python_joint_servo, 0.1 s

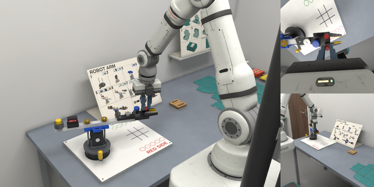R joints -1 22 122 -1 35 24, 496 6 227, 1 -1 -100, -39 -92 0, 15. Torso joints 582. Base. Camera -296 705 827, 68 -57 -45, -63 -77 2
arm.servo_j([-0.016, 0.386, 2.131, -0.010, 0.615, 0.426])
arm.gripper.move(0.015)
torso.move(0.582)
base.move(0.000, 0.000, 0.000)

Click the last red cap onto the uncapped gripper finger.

arm.servo_j([-0.015, 0.392, 2.136, -0.009, 0.600, 0.424])
arm.gripper.move(0.000)
